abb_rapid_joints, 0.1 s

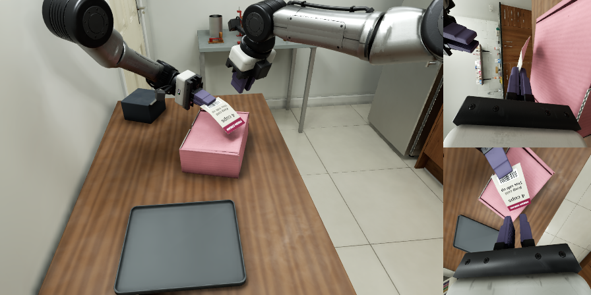R joints -36 22 -63 124 -27 -66 10, 13 7 1099, 23 33 -92, 82 -58 0, 13. L joints -33 12 -8 89 81 -88 -38, 64 113 1010, -29 -93 -24, 10 22 -97, 0. Torso joints 733. Base. Camera -667 -153 1401, 78 24 -58, 29 -96 -1
T_ROB_R: MoveAbsJ [-36.0,21.6,-63.5,123.8,-26.9,-65.6,9.9], vmax, fine, tool0;
T_ROB_R: g_MoveTo 13.2;
T_ROB_L: MoveAbsJ [-32.5,12.4,-8.2,88.6,81.3,-88.2,-37.8], vmax, fine, tool0;
T_ROB_L: g_MoveTo 0.3;
Set_torso [732.9];
Set_base [0.0,0.0,0.0];

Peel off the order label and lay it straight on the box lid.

T_ROB_R: MoveAbsJ [-36.0,21.6,-63.5,123.8,-26.9,-65.5,9.9], vmax, fine, tool0;
T_ROB_L: g_MoveTo 0.0;
Set_base [-3.2,-1.5,5.9];
